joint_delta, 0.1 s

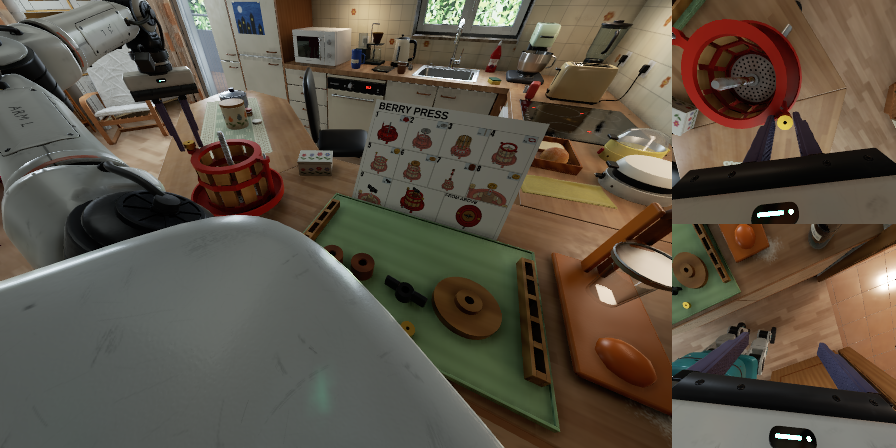R joints -12 130 47 106 137 -102 43, 330 -280 347, 0 0 -100, 0 -100 0, 128. L joints 56 117 -58 55 -79 99 -145, 100 783 194, 0 0 -100, -100 -2 0, 34. Torso joints 398. Base. Head 58 44. Camera 114 70 471, 38 61 -69, 85 -53 0

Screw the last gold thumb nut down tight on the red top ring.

R500499500500500500500500 L484500525490498513497508 B500500500 E499500
